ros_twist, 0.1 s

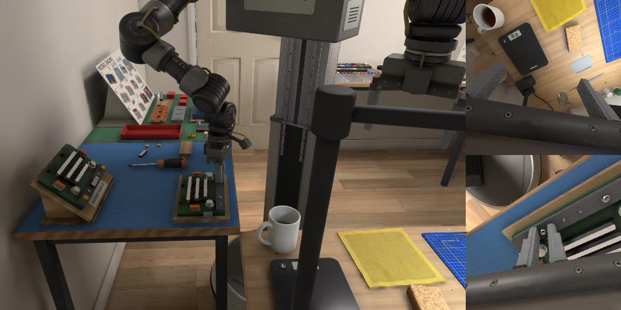R 304 -64 47, 0 0 -100, 93 37 0, 14. L 398 412 363, 0 0 -100, 0 100 0, 110. Camera 998 479 590, -72 -51 -47, -59 81 2

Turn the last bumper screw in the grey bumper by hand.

right_twist: {linear: {x: 0.003, y: 0.002, z: -0.001}, angular: {x: 0.00, y: 0.00, z: 0.11}}
right_gripper: {position: 0.000}
left_twist: {linear: {x: 0.000, y: 0.000, z: 0.000}, angular: {x: 0.00, y: 0.00, z: 0.00}}
left_gripper: {position: 0.110}
